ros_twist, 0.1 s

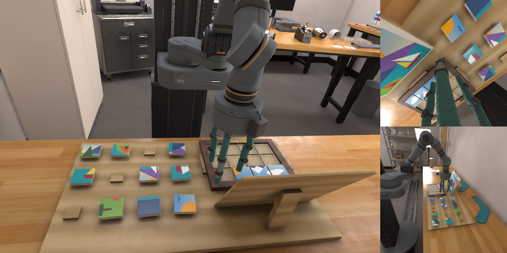R 521 50 71, 0 0 -100, -2 -100 0, 72. Base. Camera 931 -130 483, -81 16 -56, 14 99 8

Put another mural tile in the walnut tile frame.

twist: {linear: {x: 0.099, y: -0.199, z: 0.001}, angular: {x: 0.02, y: 0.00, z: -0.07}}
gripper: {position: 0.072}
cmd_vel: {linear: {x: 0.000, y: 0.000}, angular: {z: 0.00}}
